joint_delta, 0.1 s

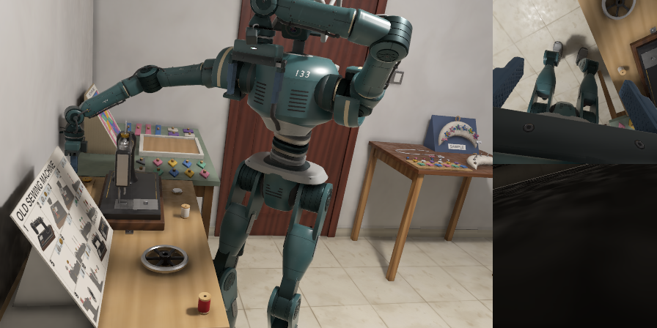R joints 28 77 -59 49 -78 60 -165, 303 -692 51, 1 0 -100, -76 -65 -1, 4. L joints 126 20 -97 89 -56 96 -111, 414 44 486, 0 0 -100, 0 -100 0, 110. Torso joints 452. Base. Camera 1323 478 641, -86 -40 -32, -46 88 13

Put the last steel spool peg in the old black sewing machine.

R501531502541500509520497 L500501500501500500500500 B500500500
